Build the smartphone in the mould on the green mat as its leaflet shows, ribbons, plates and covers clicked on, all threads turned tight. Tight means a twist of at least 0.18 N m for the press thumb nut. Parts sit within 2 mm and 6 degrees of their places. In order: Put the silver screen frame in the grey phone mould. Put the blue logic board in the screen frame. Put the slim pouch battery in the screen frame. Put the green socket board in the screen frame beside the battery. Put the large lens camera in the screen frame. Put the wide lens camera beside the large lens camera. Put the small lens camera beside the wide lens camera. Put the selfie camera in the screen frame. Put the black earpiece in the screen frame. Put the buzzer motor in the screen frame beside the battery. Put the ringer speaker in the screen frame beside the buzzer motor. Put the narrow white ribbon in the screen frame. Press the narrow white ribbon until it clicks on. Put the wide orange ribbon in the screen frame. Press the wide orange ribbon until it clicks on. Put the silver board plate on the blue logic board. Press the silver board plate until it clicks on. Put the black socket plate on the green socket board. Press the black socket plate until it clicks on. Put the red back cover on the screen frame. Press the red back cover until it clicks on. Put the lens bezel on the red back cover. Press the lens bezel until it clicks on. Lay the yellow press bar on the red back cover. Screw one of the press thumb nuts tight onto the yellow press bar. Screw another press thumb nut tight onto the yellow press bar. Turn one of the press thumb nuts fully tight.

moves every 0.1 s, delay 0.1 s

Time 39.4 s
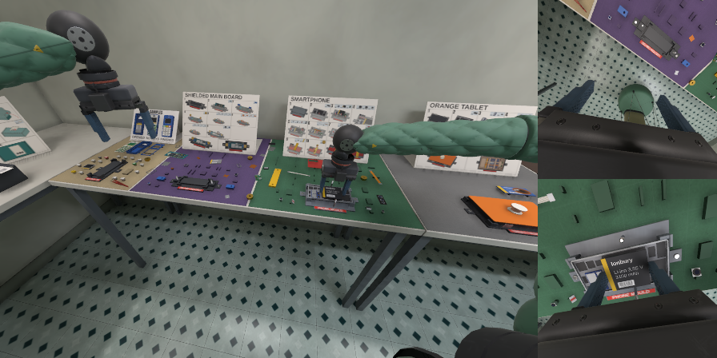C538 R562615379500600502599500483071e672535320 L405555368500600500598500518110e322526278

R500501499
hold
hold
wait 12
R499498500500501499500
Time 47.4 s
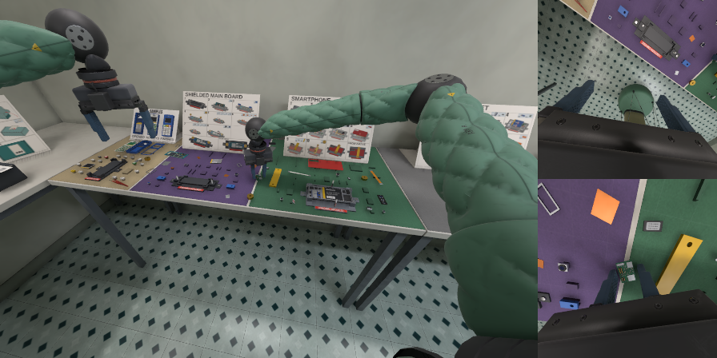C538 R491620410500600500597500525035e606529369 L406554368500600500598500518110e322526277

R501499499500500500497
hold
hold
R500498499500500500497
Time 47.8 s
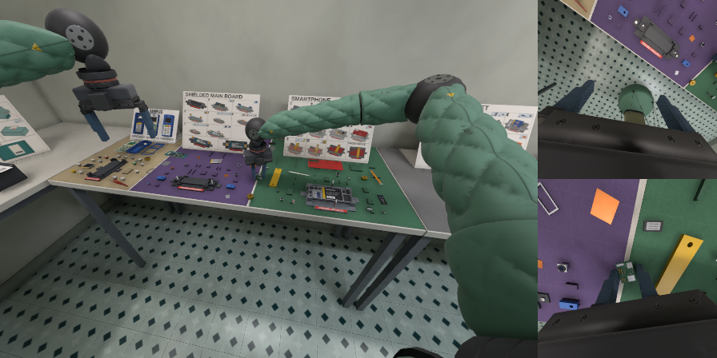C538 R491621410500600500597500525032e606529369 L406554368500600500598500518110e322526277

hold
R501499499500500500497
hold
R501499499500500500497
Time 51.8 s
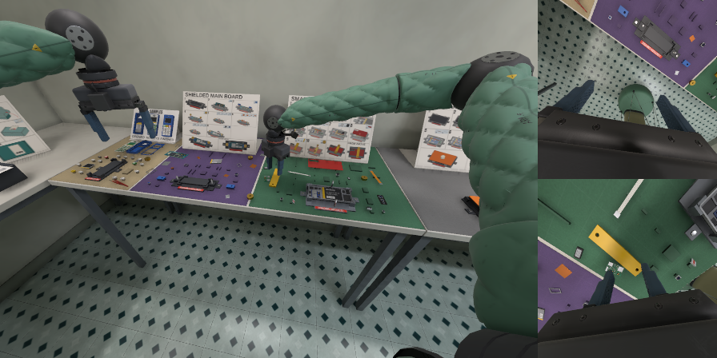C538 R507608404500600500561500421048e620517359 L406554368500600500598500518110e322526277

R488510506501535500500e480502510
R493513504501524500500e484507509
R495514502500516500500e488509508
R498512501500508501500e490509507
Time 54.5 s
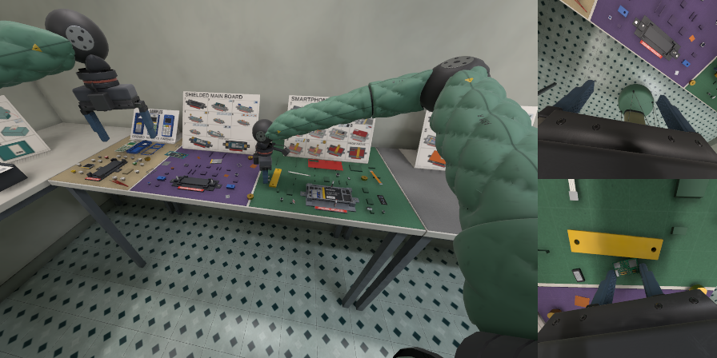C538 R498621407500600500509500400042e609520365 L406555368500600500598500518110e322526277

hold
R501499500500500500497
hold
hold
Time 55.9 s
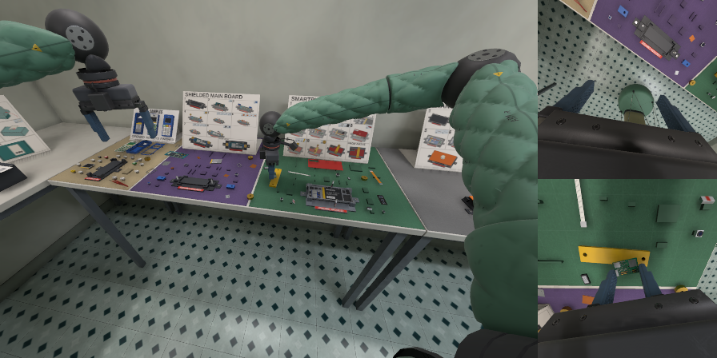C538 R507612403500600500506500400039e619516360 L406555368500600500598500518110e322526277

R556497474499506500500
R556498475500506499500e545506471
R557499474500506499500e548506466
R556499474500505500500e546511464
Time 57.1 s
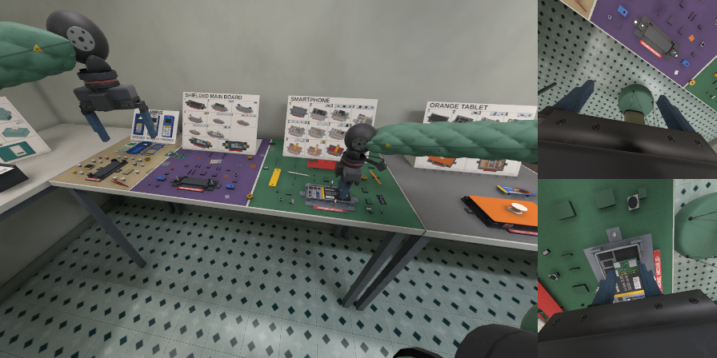C538 R572613374500600500483500401039e679538309 L405554368500600500598500518110e321526278

hold
hold
hold
hold
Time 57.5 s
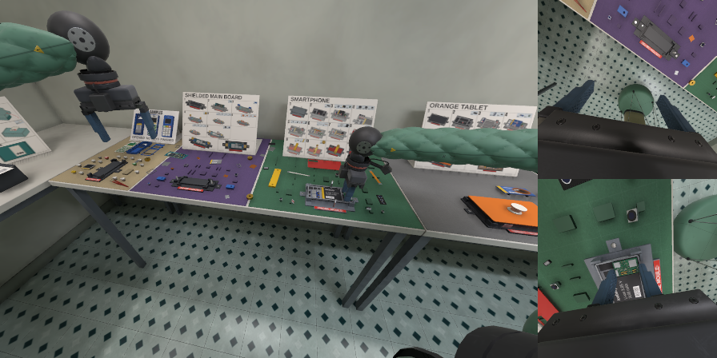C538 R573614374500600500482500402039e679539308 L405555368500600500598500518110e321526278

hold
hold
hold
R498498499
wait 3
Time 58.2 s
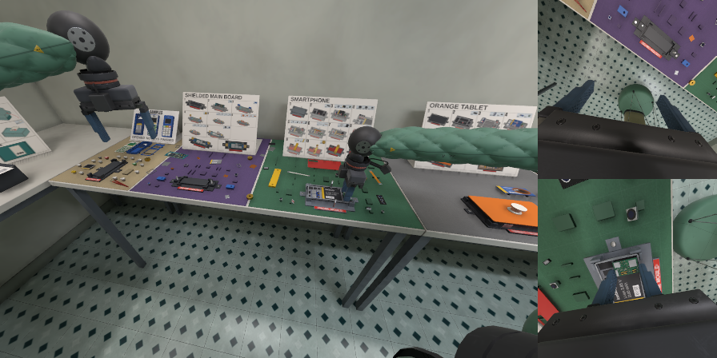C538 R573614374500600500482500402039e679539309 L405555368500600500598500518110e321526278

R499501499
R498503499500499500500
R499502499
R500501499
hold
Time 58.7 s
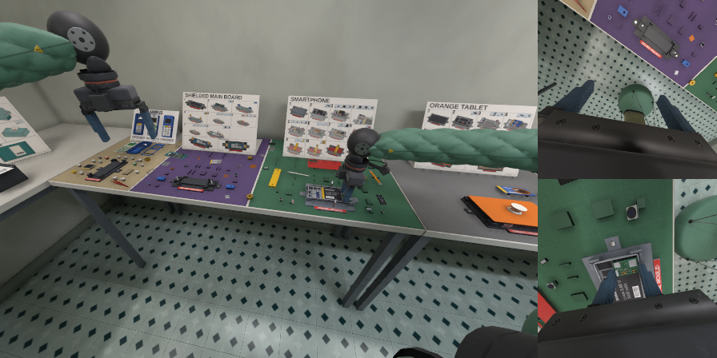C538 R572615374500600500483500401039e679539309 L405555368500600500598500518110e321526278

hold
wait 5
R500498499500499500500
hold
hold
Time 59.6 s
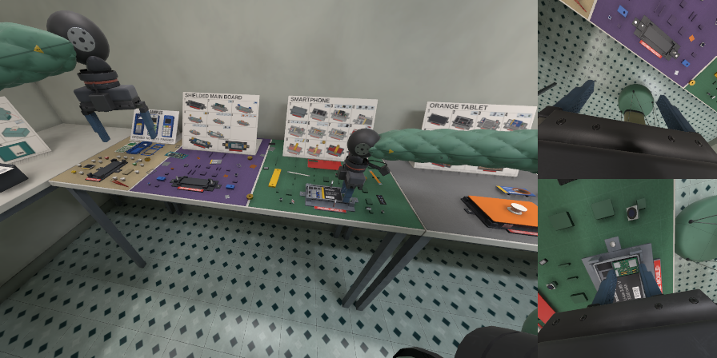C538 R572616374500600500484500401039e679539309 L405555368500600500598500518110e321526278

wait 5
R500499499501501500500
hold
R500498499500500500500
hold
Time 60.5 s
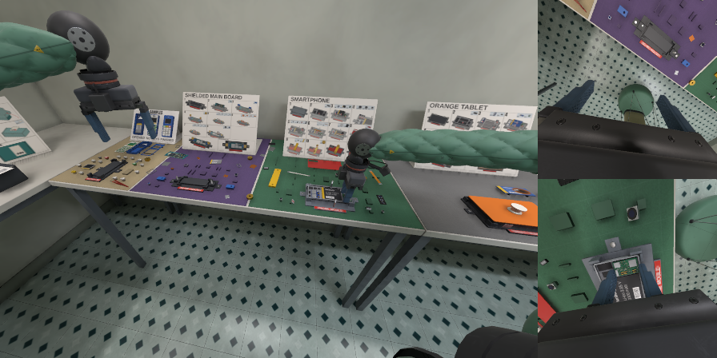C538 R573616374500600500483500401039e679539309 L405555368500600500598500518110e321526278

hold
R499499499500500500514
hold
hold
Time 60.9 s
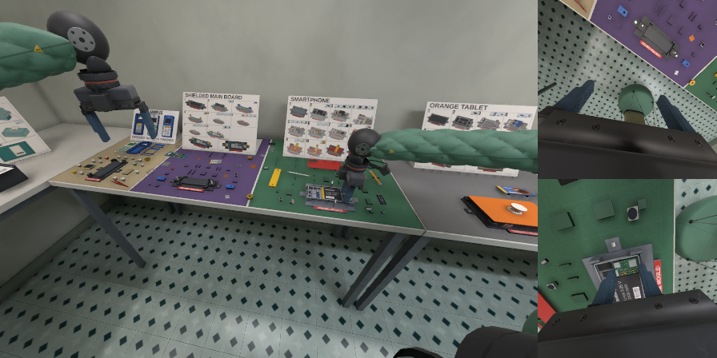C538 R573616374500600500484500401050e679539309 L405555368500600500598500518110e321526278

hold
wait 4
R501496498500502500500
R502494497500505499500
R505493495500513498500
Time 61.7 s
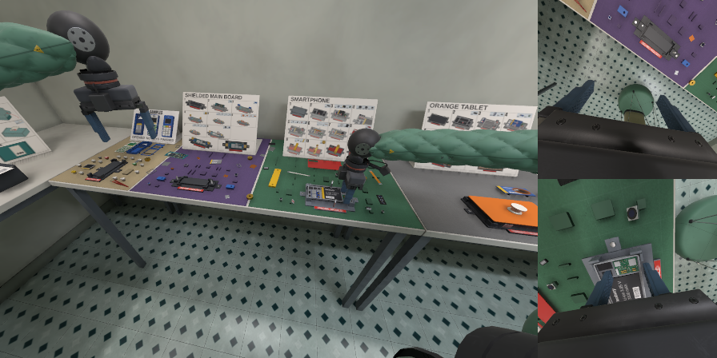C538 R573615374500600500481500402053e679539308 L405555368500600500598500518110e321526278

R508492492499521496471
R513493488497532494500
R517494484496540493500e501498497
R520496482495546493500e505500492
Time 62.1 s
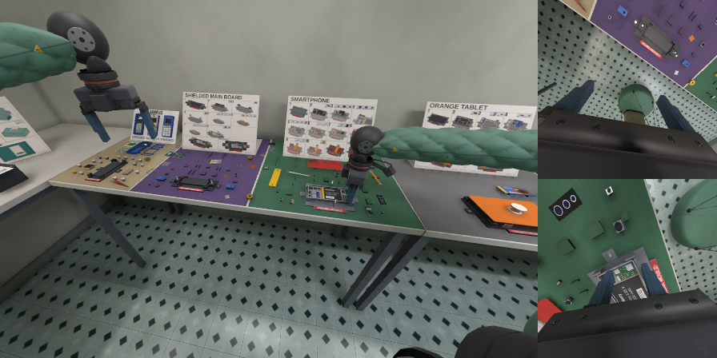C538 R577613370506600496446499416026e681540306 L405555368500600500598500518110e321527278

R521497482493549494500e506505490
R520500482492548495500e507507488
R519502484492545497500e507508485
R515502487493537498500
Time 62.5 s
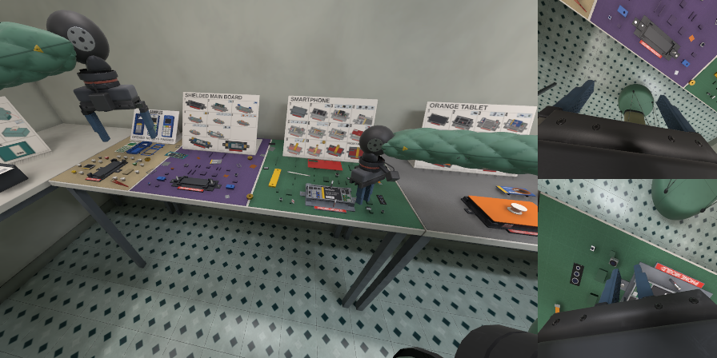C538 R586612363505598481404500471024e685543297 L405554368500600500598500518110e321526278

R512502489494528499500
R507503492496518499500
R503502495498510500500
R500500498
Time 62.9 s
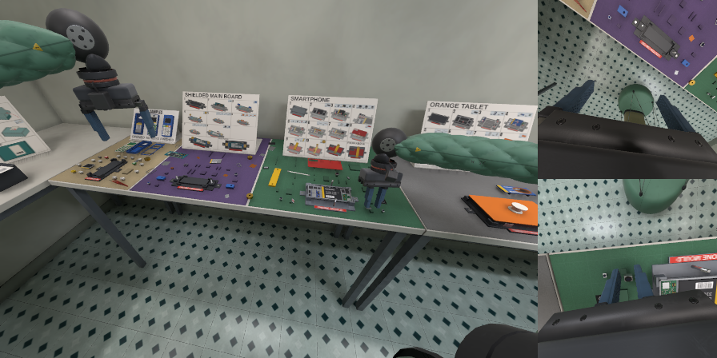C538 R591614359498596473400500508024e687546292 L405554368500600500598500518110e321526278

R500499499
hold
hold
hold
R499499502496504500500
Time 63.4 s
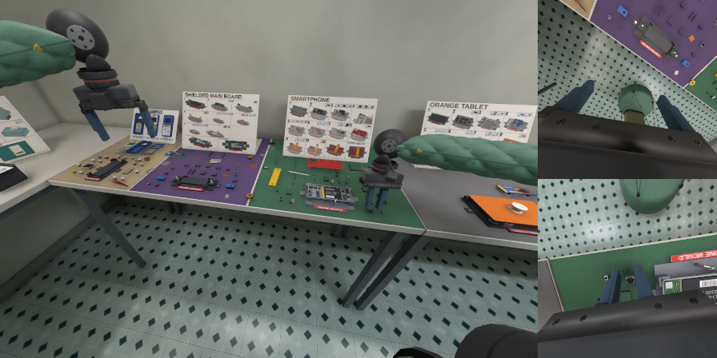C538 R591614359497596472400500510024e688547292 L405554368500600500598500518110e321526278

R500500506492508501500
R500501507491509501500
R500502506492508501500
R499504503495505501500
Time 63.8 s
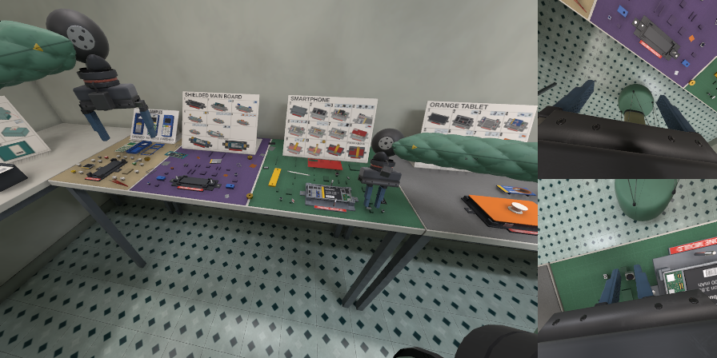C538 R591615362492592462402500521024e686545296 L405554368500600500598500518110e321526278

R499505500
R500504498
R500502498501500500497
hold
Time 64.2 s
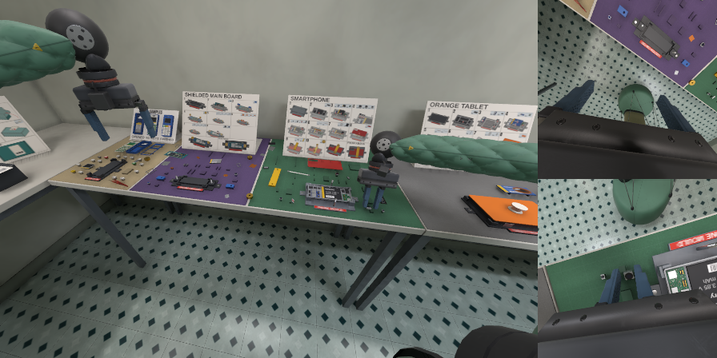C538 R591617362491591461403500523024e686546296 L405554368500600500598500518110e321526278

hold
R499499499500500500497
hold
R499498499500500500497
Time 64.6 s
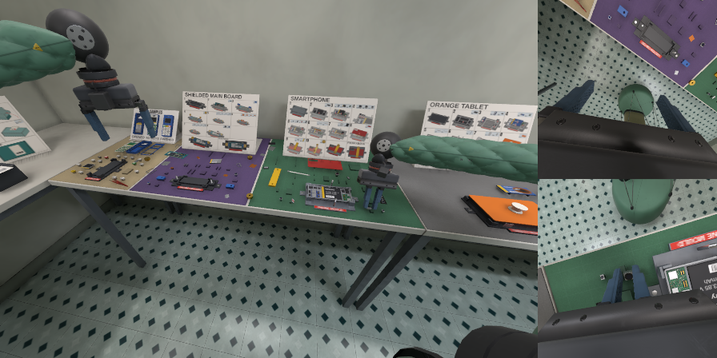C538 R591618362490591461403500523018e686546296 L405554368500600500598500518110e321526278

hold
R500498499500500500497
hold
hold
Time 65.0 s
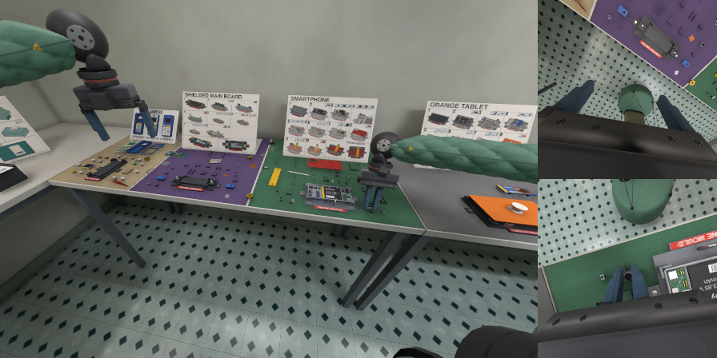C538 R591618362490591461403500523015e686546296 L405554368500600500598500518110e321526278

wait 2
R499495499
R498491500
R494487502502500499500
R488486505503500499500
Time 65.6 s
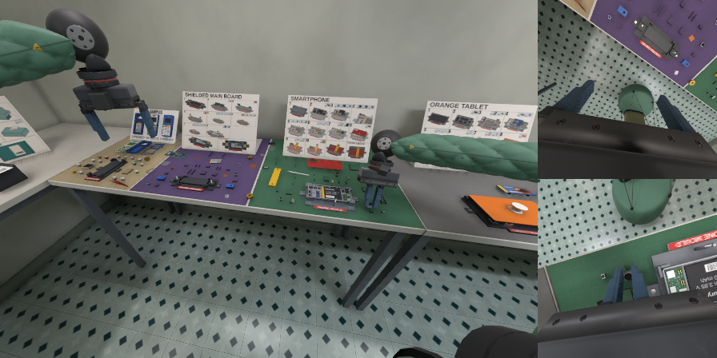C538 R591615362491592461403500523015e686545296 L405554368500600500598500518110e321526278

R478485509505499499500
R468486514507499498500e483479532
R458491520510498498500e476474541
R452495523512498498500
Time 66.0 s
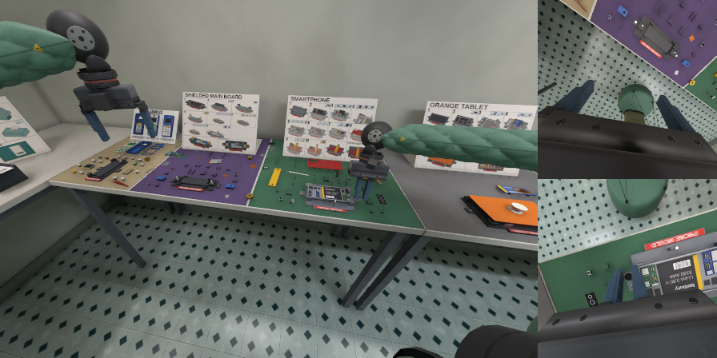C538 R577611369494596471402500521015e679538308 L405554368500600500598500518110e321526278

R450498524513499497500
R449498524513499497500
R450499524512498498500e461480547
R455501522512498499500e463484541
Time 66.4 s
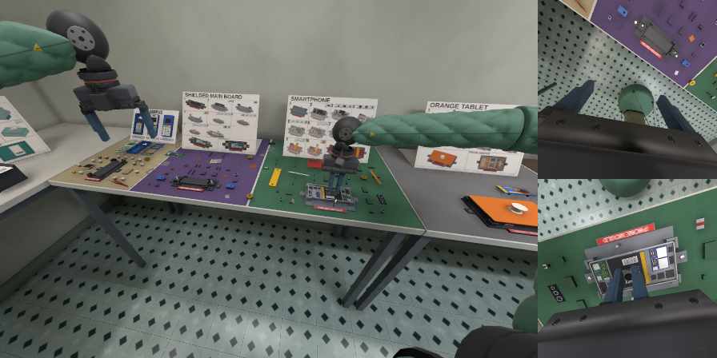C538 R557610379499599488402501519015e666529326 L405554368500600500598500518110e322526278

R464503517510499499500e468488533
R473504512507500499500
R484504507505500500500
R493503503
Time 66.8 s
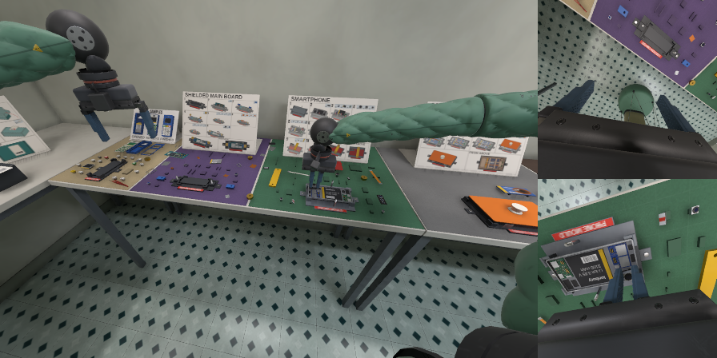C538 R545612385500600499402500518015e656525335 L406555368500600500598500518110e322526277

hold
R500499500
hold
hold
hold
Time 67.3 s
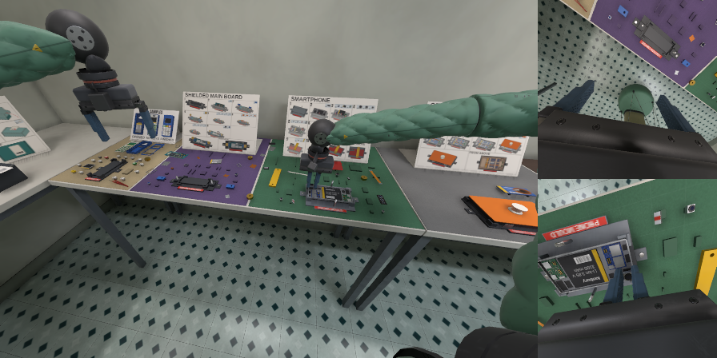C538 R544613386500600500402500518015e656525336 L405554368500600500598500518110e322526277

hold
R501499499
hold
R501499499
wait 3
R500501499
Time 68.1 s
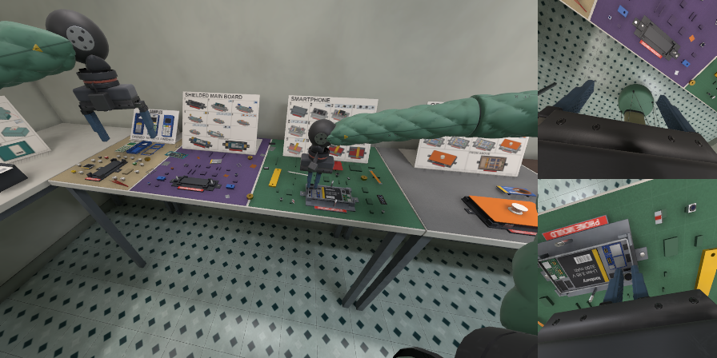C538 R544613386500600500402500518015e656526336 L405554368500600500598500518110e322526277

R500504499500499500500
R500504499
R500502499
hold
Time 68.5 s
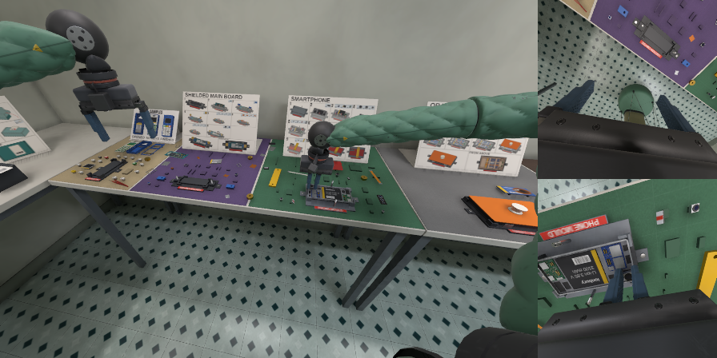C538 R544615386500600500401500517015e656526336 L405554368500600500598500518110e322526277

hold
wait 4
R500499498500501500500
hold
hold
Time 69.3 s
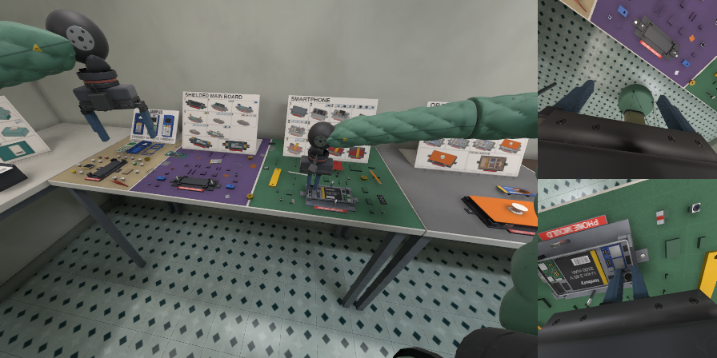C538 R544615386500600500402500518015e656526336 L405554368500600500598500518110e322526277

hold
hold
hold
hold
hold
R500498500
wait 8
R501499499500499500505
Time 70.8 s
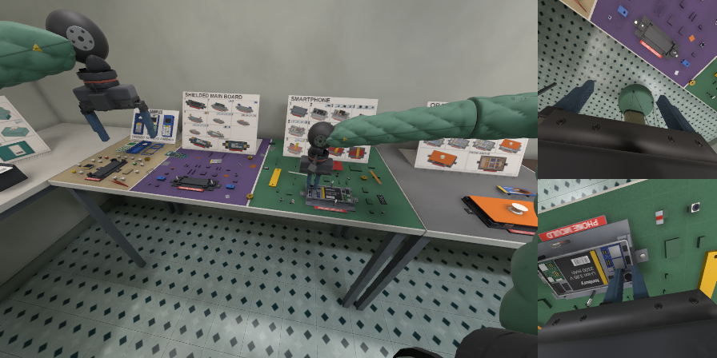C538 R544615386500600500402500518015e656526336 L405554368500600500598500518110e322526277

hold
hold
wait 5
R500496500
R502492500501498500500
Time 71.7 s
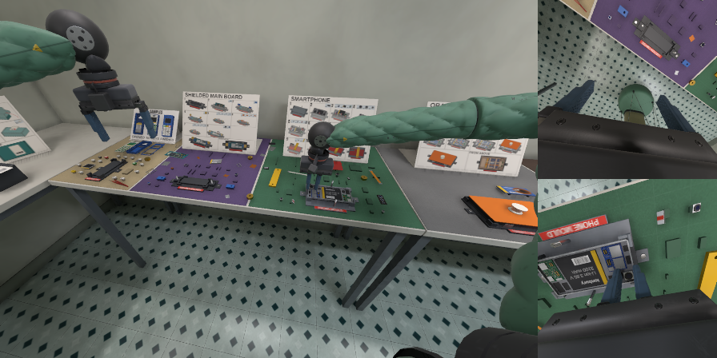C538 R544615386500600500401500517020e656526336 L405554368500600500598500518110e322526277

R507490503501492500500
R513489508500485500500
R521489513500476500500e507501493
R528490518500468500500e510506491
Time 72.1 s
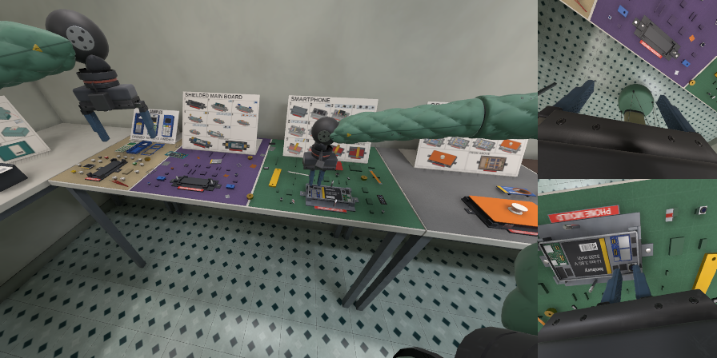C538 R550611390500600500400500495020e659526333 L405554368500600500598500518110e322526277

R533494521500462500500e513520491
R537498523500458500500e514522490
R539499525500456500500e511516491
R537498524501457500500e507509493
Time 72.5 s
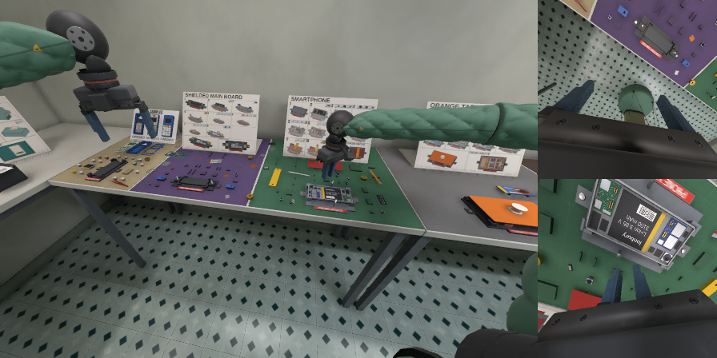C538 R564610400499600499421499439020e666534327 L405554368500600500598500518110e321526277

R537500523501457499500e506507494
R534503522501460499500e504508497
R528505518500467500500e501506500
R521506513500475500500
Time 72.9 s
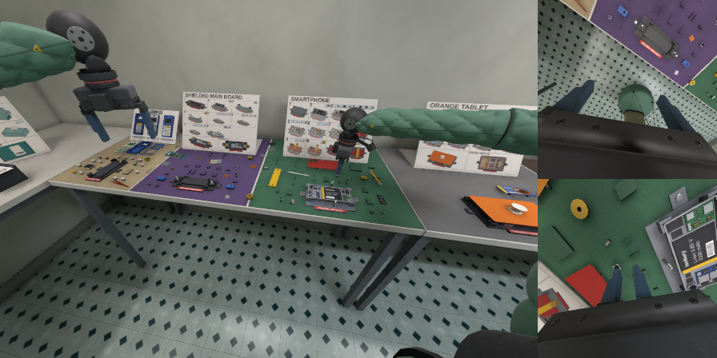C538 R579612409500600500467500406020e670537323 L405555368500600500598500518110e321526278

R512505507501485500500
R505504503501493500500
R501502500
hold
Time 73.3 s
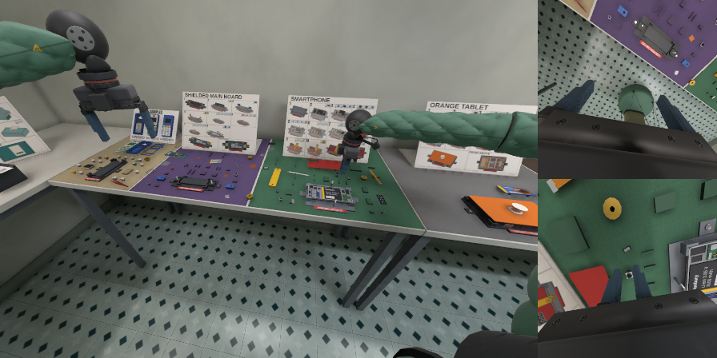C538 R582614412499600500481500402020e670538322 L405554368500600500598500518110e321526277

R499498499500500499500
hold
hold
hold
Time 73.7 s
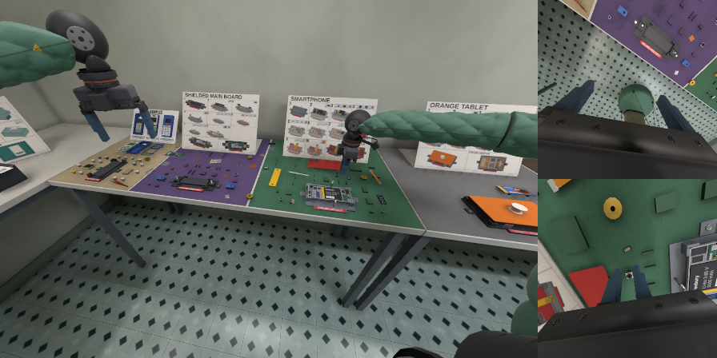C538 R582614412500600500481500402020e670538322 L405554368500600500598500518110e321526278

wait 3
R499498499
hold
hold
R496501499500499500500
R493503500
R492504501500499500500
R494505501
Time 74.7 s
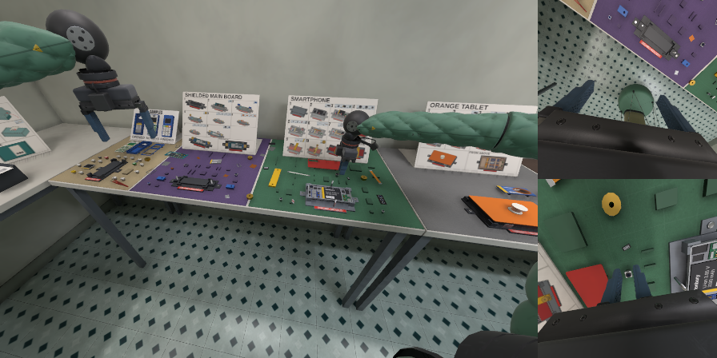C538 R581615412500600500482500402020e669538324 L405554368500600500598500518110e321526278

R496505500
R499504499
hold
R500500498500499500497
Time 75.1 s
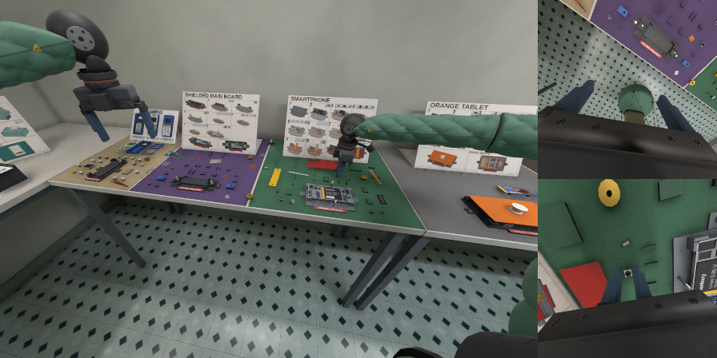C538 R579618412500600500482500402020e668539325 L405554368500600500598500518110e321526277

hold
hold
R500499499500501500497
hold
